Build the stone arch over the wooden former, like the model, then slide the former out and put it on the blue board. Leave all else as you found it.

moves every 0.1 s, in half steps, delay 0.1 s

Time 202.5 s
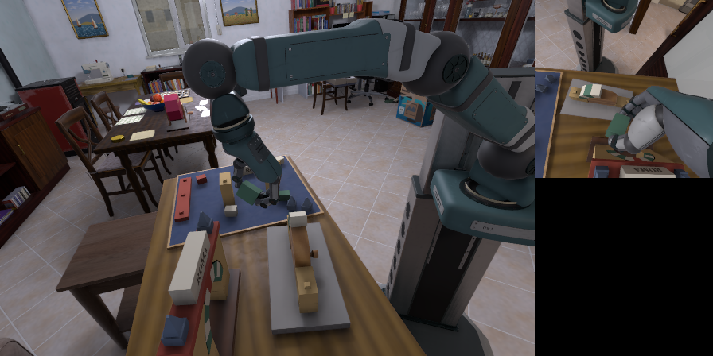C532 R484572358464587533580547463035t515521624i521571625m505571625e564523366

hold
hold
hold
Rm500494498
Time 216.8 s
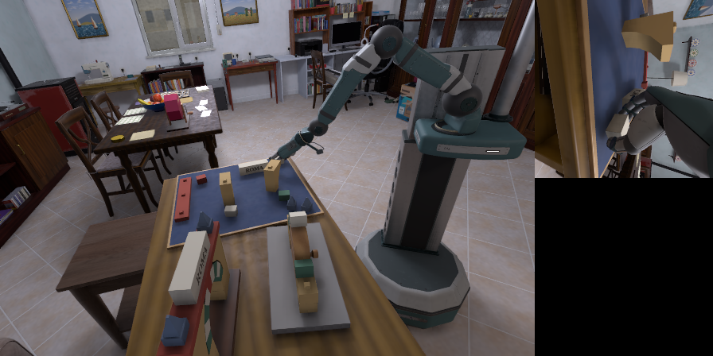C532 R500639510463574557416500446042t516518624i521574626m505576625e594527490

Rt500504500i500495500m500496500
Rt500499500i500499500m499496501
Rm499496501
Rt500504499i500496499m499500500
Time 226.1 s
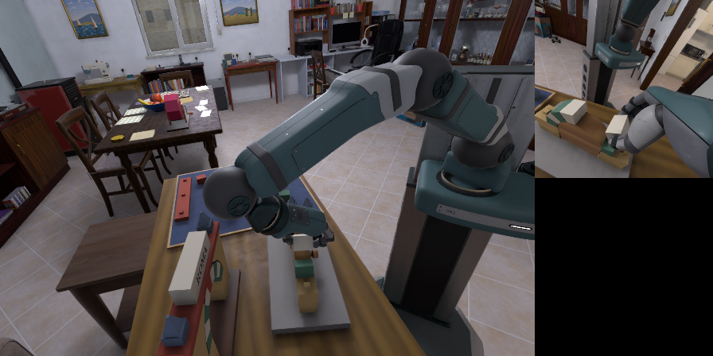C532 R508601347499593535600501501035t515521624i521570626m504572625e557529363

R501540509
R499530508
R498516506
hold
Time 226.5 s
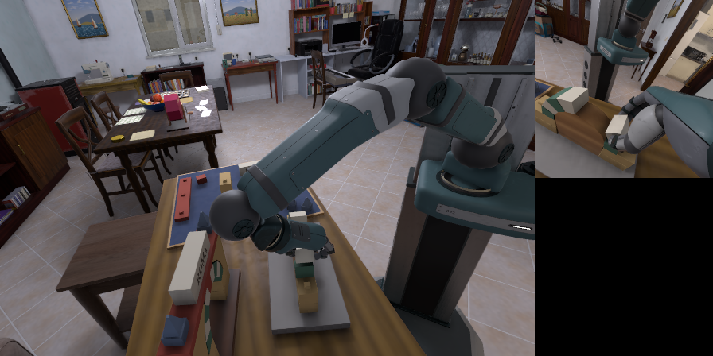C532 R508610348500594535600500501035t515521624i521570626m504572625e555532362

hold
hold
R499506502500500500500
R498512504
R498512504
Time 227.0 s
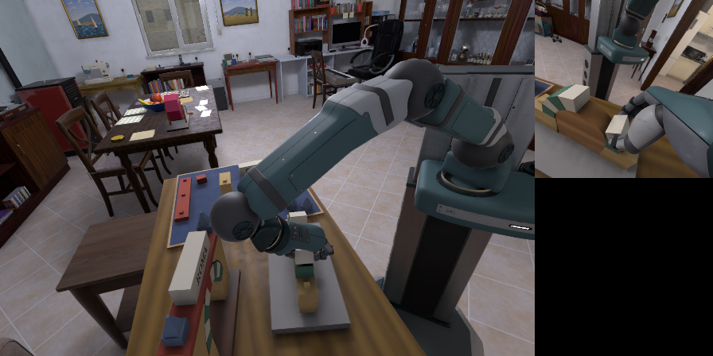C532 R508611349500594535600500501035t515521624i521570626m504572625e555532363

R501510503
hold
hold
hold
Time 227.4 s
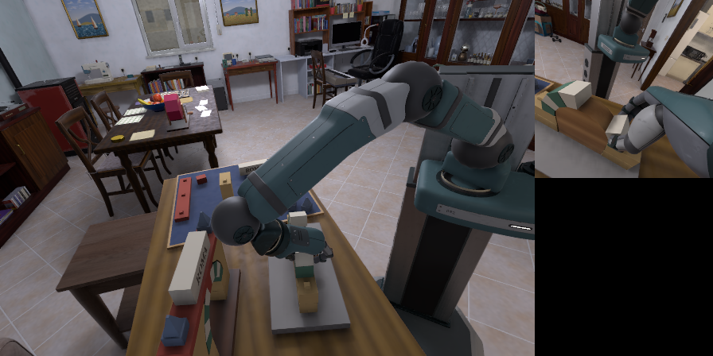C532 R508613349500594535600499501035t515521624i521570626m504572625e555533363

Rt501507499i499494499m500498499
Rt500499500i500499500m500499500
Rt500498500i500502500m500502500
Rt500496500i500504500m500505500
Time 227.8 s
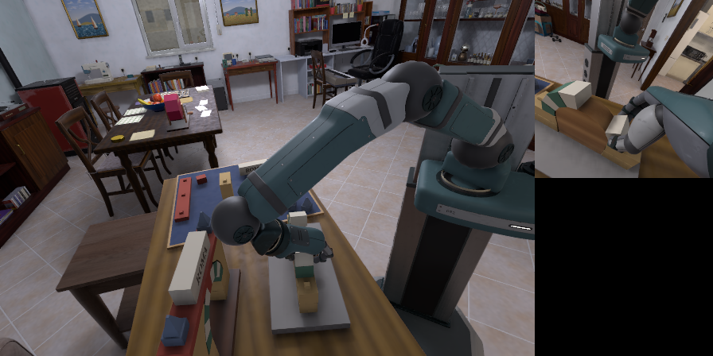C532 R508613349500594535600500501037t514519624i521571626m504572625e555533363

Rt500491500i500513499m500511500
Rt501491500m500509500
Rt501495500i500507500
hold
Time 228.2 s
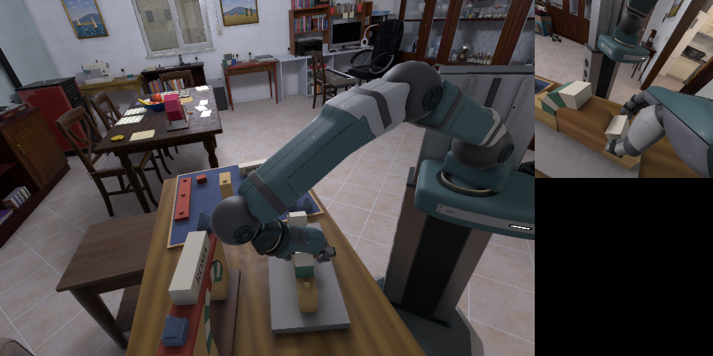C532 R508613349500594535600500501057t515511624i521583626m504582625e555533363

Ri500499500
hold
R500492500
R500474500501500498500
R500452500
R500436500
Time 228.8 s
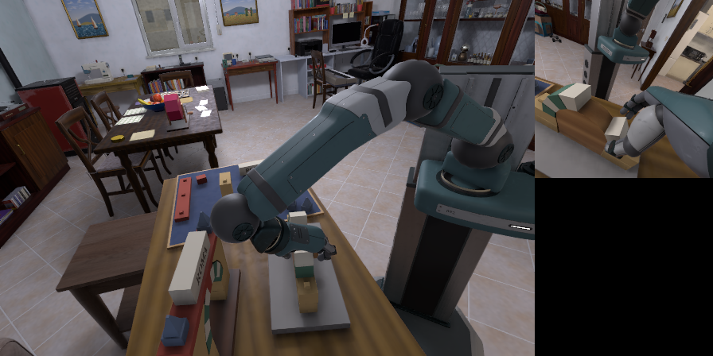C532 R508611349501594535600499501056t515511624i521582625m504582625e555532363

R498420504499500502500
R495404507500504504500
R493406517502512510500
R491422531506522516500
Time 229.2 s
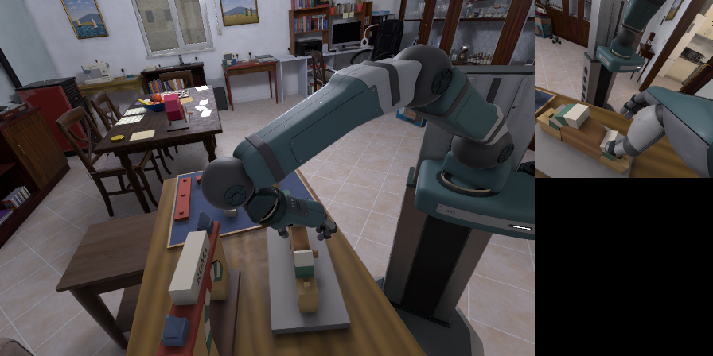C532 R507591350499594535600502499056t515511624i521582625m504582625e559524366

R490446539508528518500
R489468541509530521500
R487486540509532521500
R487496540507532520500
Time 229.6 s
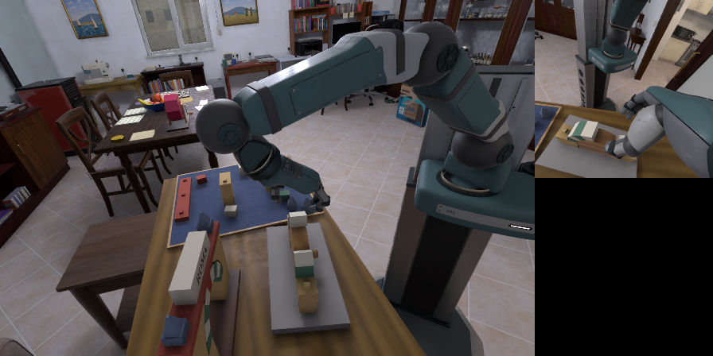C532 R505581358494592540597515481056t515511624i521582625m504582625e562519371

R490502539507530520500
R490506539507532520500
R490510539507532520500
R490514539505532519500
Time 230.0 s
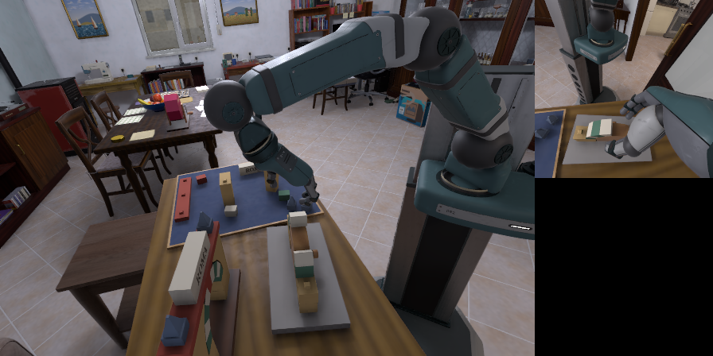C532 R502581367490588547587531460056t515511624i521582625m504582625e565515377

R493514538505532519500
R493516538505532519500
R493518538505532519500
R493518538504532517500
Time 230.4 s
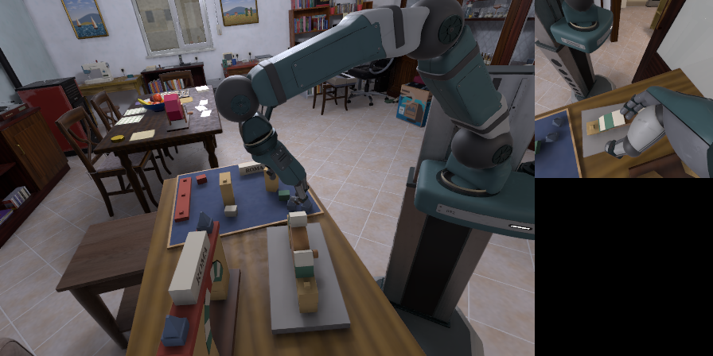C532 R500584376490584553569544442056t515511624i521582625m504582625e568511382

R495518539504532517500
R495518539503534519500
R495516537503534519500
R495516537501534518500
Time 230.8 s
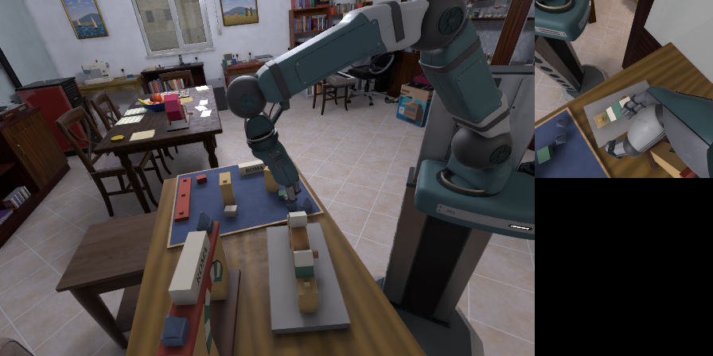C532 R499588385493582557546554429056t515511624i521582625m504582625e571508386

R495518537501532518500
R497518538502534516500
R498518536502534516500
R498518536501534518500
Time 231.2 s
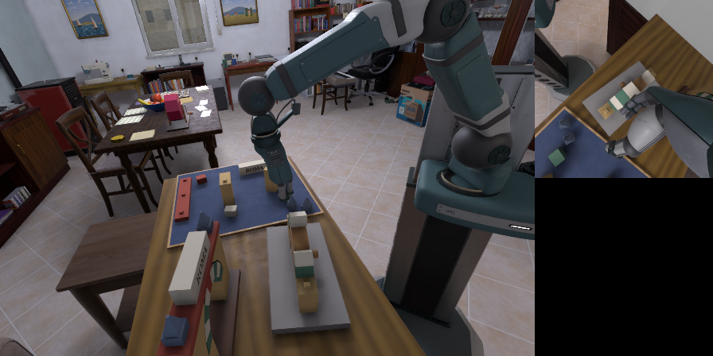C532 R498592393498580560519559422056t515511624i521582625m504582625e575506390

R497516538499532517500
R497516538499532517500
R498518536499534517500
R499518534499534517500
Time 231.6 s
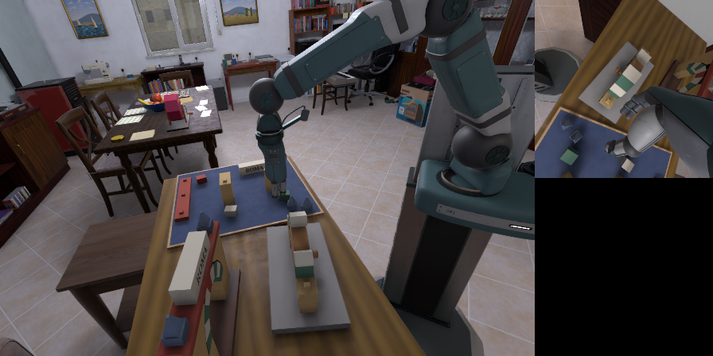C532 R498596402504580560488560421056t515511624i521582625m504582625e578503394

R498516536499534517500
R500516537498534516500
R500518537497532518500
R500518537497532518500
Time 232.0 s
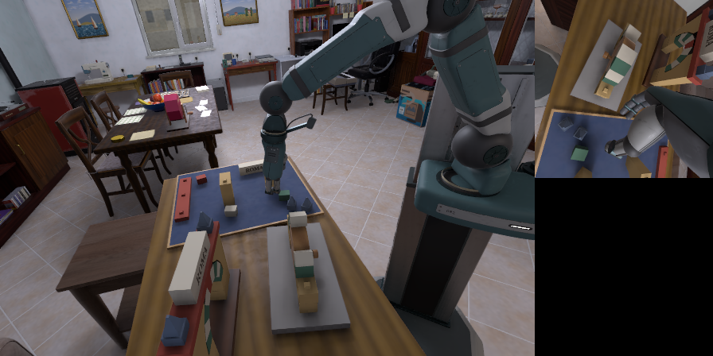C532 R498600409508581557463556426056t515511624i521582625m504582625e580502396

R500516537497532518500
R502516538497534518500
R502518538495534517500
R502516538495532517500
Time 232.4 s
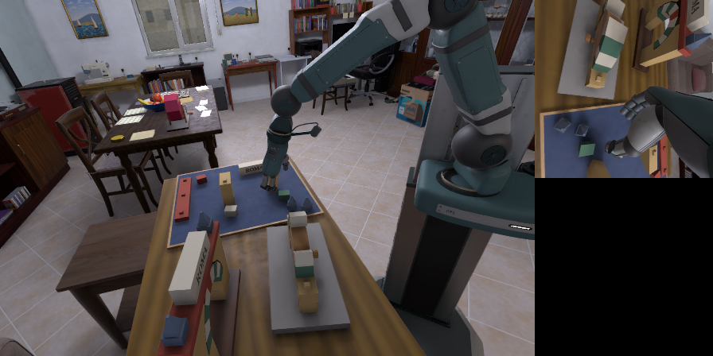C532 R498604418511585552436546439056t515511624i521582625m504582625e583501400

R502516538494532519500
R504518536494532519500
R504518536494532519500
R503516538494532519500
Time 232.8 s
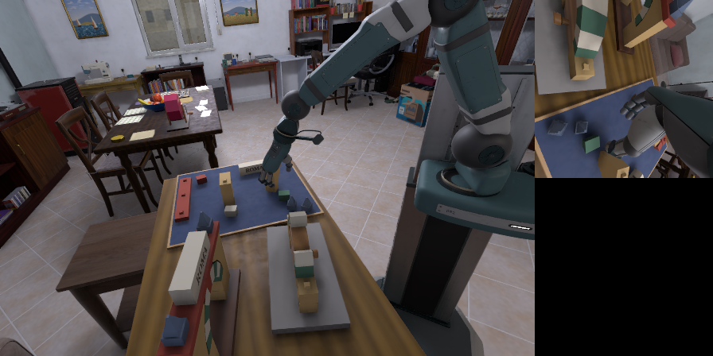C532 R498608426512588545417534455056t515511624i521582625m504582625e585500402

R505518539494530519500
R506518537493530521500
R506518537493530521500
R506520537492528518500
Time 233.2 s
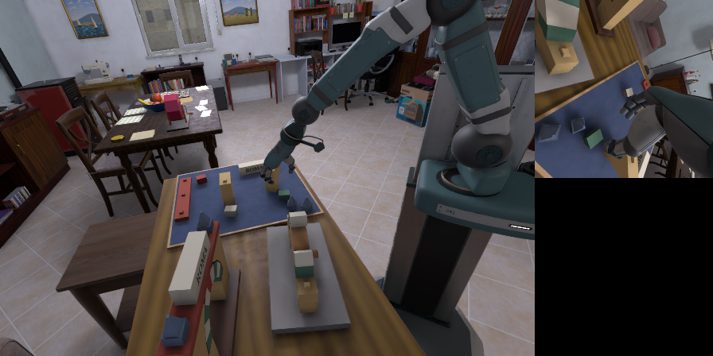C532 R499612432508592539406520473056t515511624i521582625m504582625e586500404

R508526534493526517500
R509530530493524517500
R507536525496520516500
R504542521497514512500
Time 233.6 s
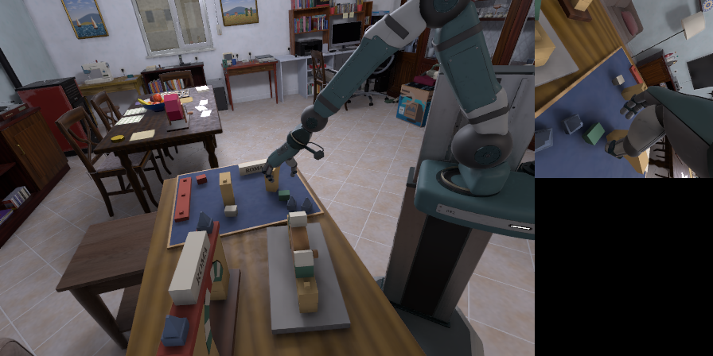C532 R500617439503595532401506492056t515511624i521582625m504582625e585501407

R503544514497510507500
R501540507
R503528503
hold
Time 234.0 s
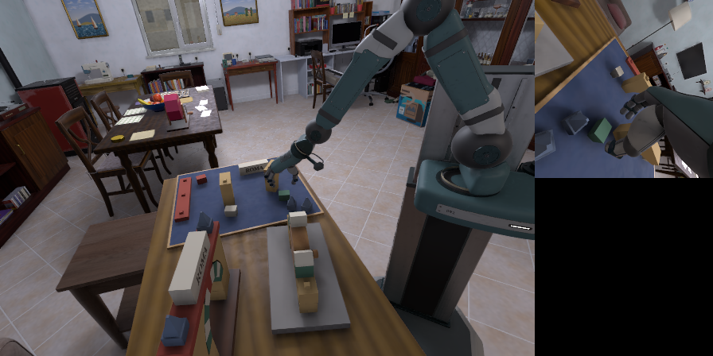C532 R501626442500595530400500500056t515511624i521582625m504582625e579505410

hold
R500500500
hold
R500510500
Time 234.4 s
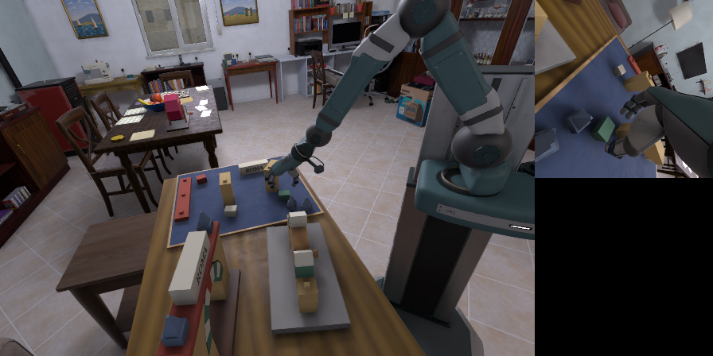C532 R501628442500595530400500500056t515511624i521582625m504582625e578505411

R500526500499502502500
R500536500
R497538501
R500534500
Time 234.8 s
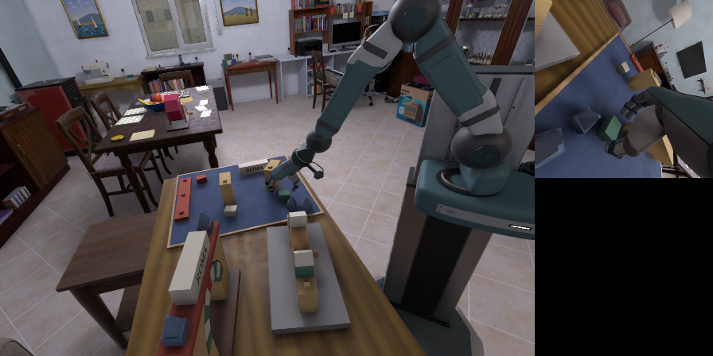C532 R501635443500595530400499501056t515511624i521582625m504582625e573509413

R500528500
R500518500
hold
hold
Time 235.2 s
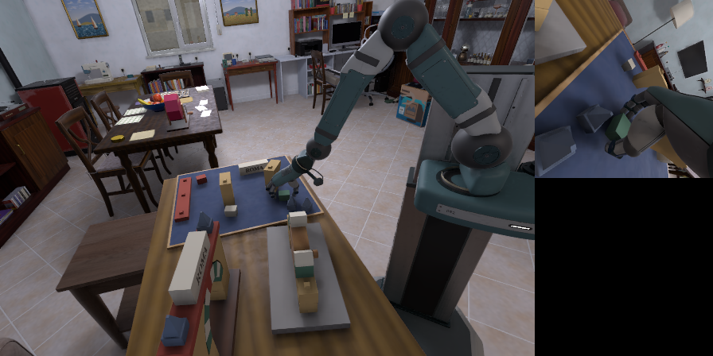C532 R501639443500595530400499501056t515511624i521582625m504582625e571511414

R501500498
hold
R500500500t500505500i500495500m500495500
hold
Rt500505500i500495500m500495500
Rt500504500i500495500m500495500
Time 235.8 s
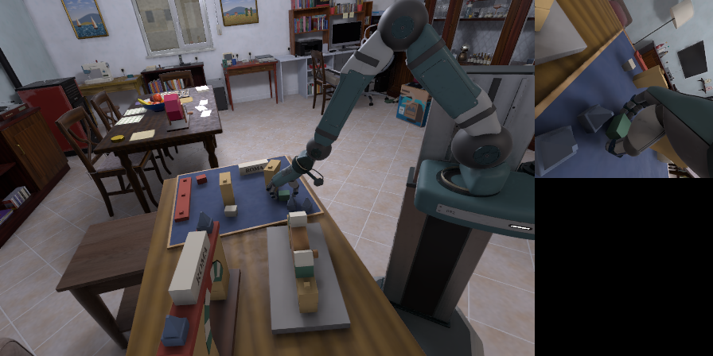C532 R501639442500595530400499501050t515514624i521579625m504579625e571511414

Rt500504500i500495500m500495500
Rt500504500i500495500m500495500
Rt500504500i500495500m500495500
Rt500504500i500495500m500495500
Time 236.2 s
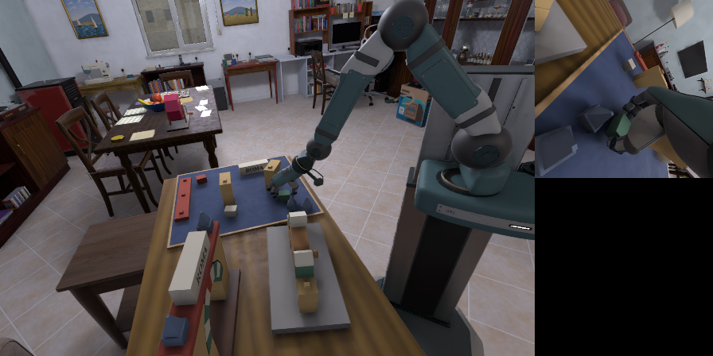C532 R501639442500595530400499501039t516519624i521573625m504573625e571511414

Rt499500500i501500500m500501500
Rt500506499i500498499m500500499
Rt501512498i500495499m500498499
Rt501515497i499491498m500495499
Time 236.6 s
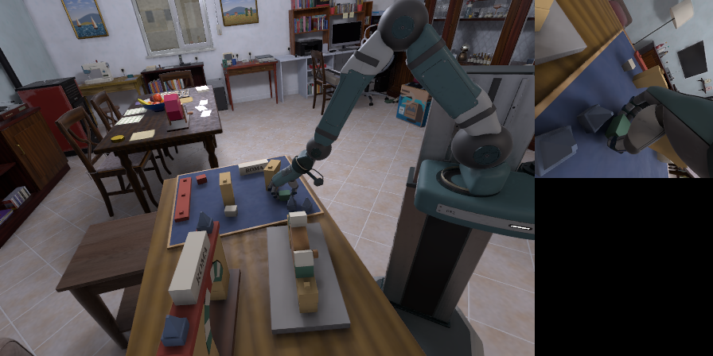C532 R501639442500595530400499501038t515519625i521572625m504572625e571511414

R500492500
R500476500t501514497i500490498m500494499
R500456500i500490498
R500440500
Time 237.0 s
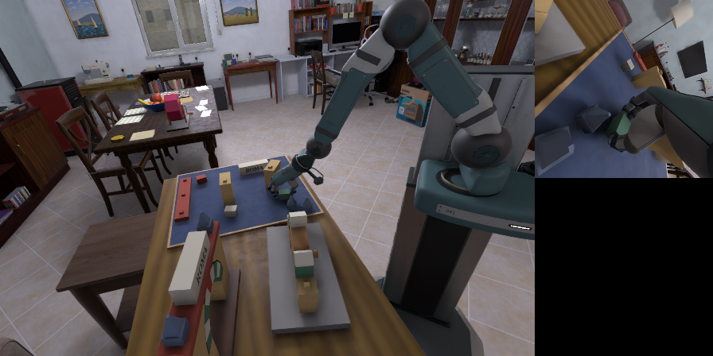C532 R501637443500595530400499501035t516521624i521571625m504572625e572510413

R500424500
R500408500
R500398496499498497500
R499396487500494496500
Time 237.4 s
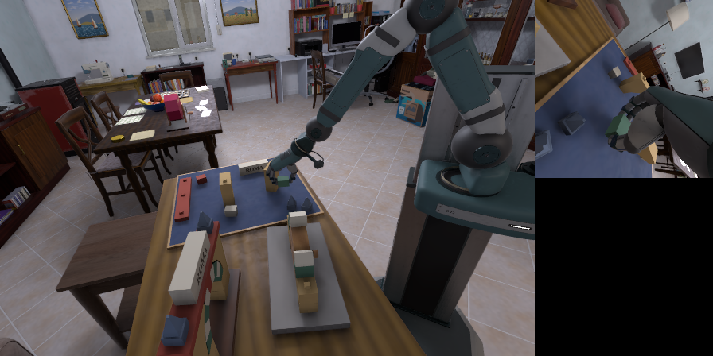C532 R501620442499595530400499501035t516521624i521571625m504571625e583502409

R498402469503486493500
R496416446505478489500
R497434429506472485500
R498454423507468483500
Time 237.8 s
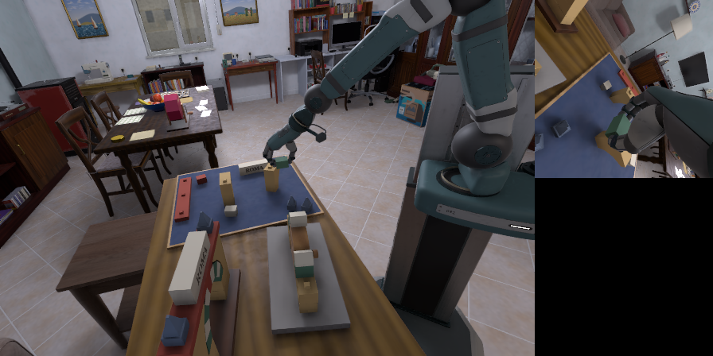C532 R501599436501595532401505491035t516521624i521571625m504571625e596496402

R500468422507466483500
R503478421507466483500
R505484420506466485500
R507488421506466485500
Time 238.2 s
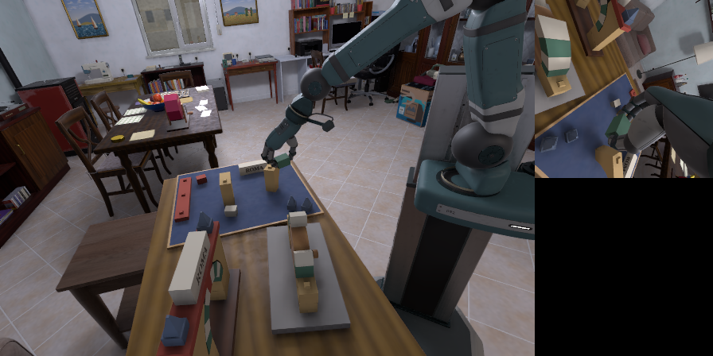C532 R501591420504592538407517467035t516521624i521571625m504571625e601495397

R510492424506466485500
R514496426506466485500
R516498426508466486500
R517500427507466488500
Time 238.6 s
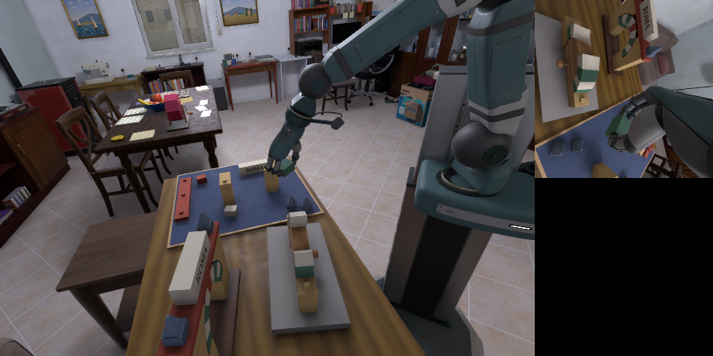C532 R504589405503590544421529446035t516521624i521571625m504571625e602494395

R521500429507466488500
R524500432508466486500
R526500433508466486500
R525502435507466488500
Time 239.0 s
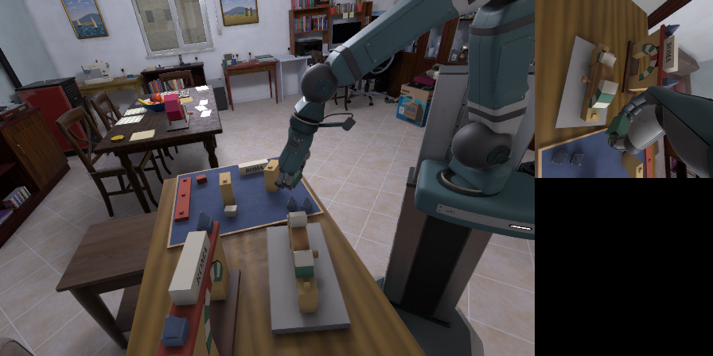C532 R508589390499587550441540430035t516521624i521571625m504571625e603494392

R529502436507466488500
R531500437507466488500
R532500440507466488500
R533500442507466488500
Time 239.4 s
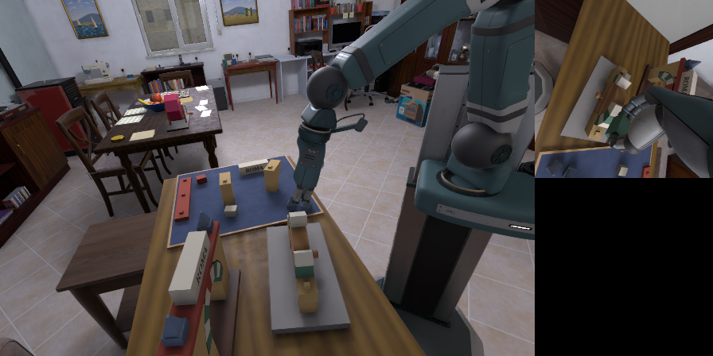C532 R514589377494584554465548420035t516521624i521571625m504571625e603494390

R534500445507466488500
R536500446506466490500
R539500449506466490500
R541500450507466488500
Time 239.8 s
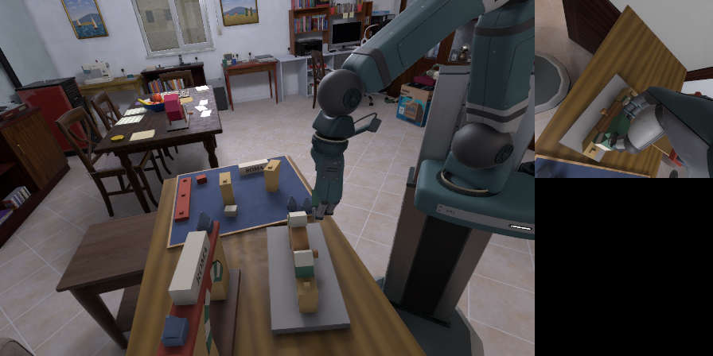C532 R521589366486582555491555417035t516521624i521571625m504571625e604494388

R540500452507466488500
R539502453506466490500
R542502457506464490500
R543500459507464488500
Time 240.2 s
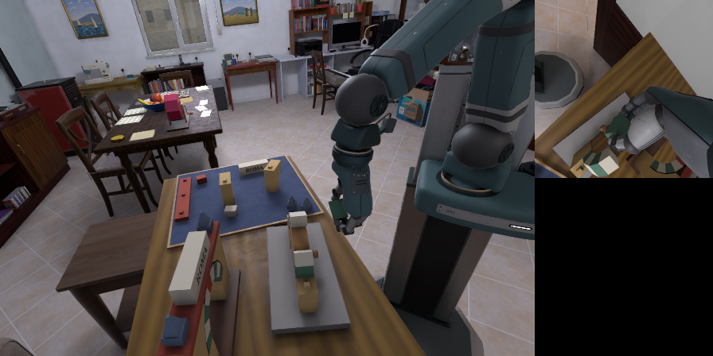C532 R530589354477580555520559422035t516521624i521571625m504571625e605494385

R542500461506466490500
R541500463506466490500
R545500465507466488500
R544500467507466488500
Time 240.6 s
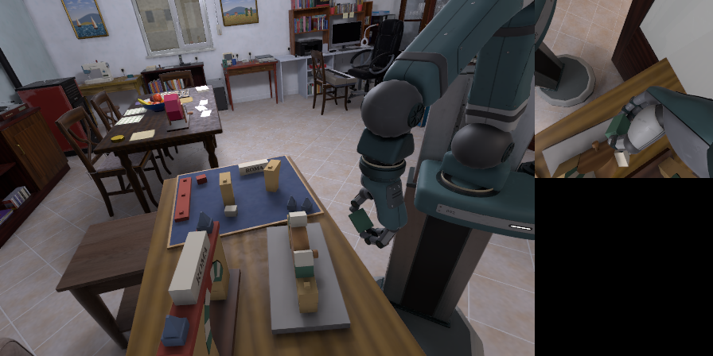C532 R538589347470580552542560432035t516521624i521571625m504571625e605494383

R544500468506466490500
R544500473506464490500
R545500475507464488500
R545500475507466488500
